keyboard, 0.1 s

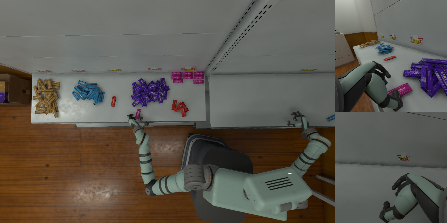R 719 1047 8, -55 79 27, 44 0 90, 22, tips 13 15 91, 14 63 92, 5 37 62. L -221 1134 24, 16 79 59, 96 0 -27, 22, tips 13 -15 90, 14 -63 92, 5 -37 62. Base. Camera 1174, -1 100 4, 100 1 0

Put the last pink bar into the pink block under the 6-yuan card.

L> s1
